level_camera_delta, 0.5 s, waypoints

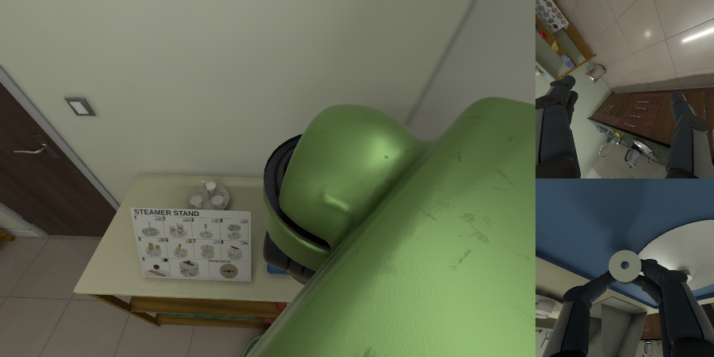R 121 879 562, -31 93 -19, 71 9 -70, 9, tips 0 -13 145, 12 15 147, -12 12 147. L -723 702 -334, -58 81 -2, 66 46 -60, 126, tips 0 75 145, 12 -74 147, -12 -74 147. Base. Head -60 49. Camera 932, 0 75 66, 100 0 0

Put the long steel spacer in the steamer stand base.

R505493509536466488491t500513494i500487495m500490496 L499500500 B500500500
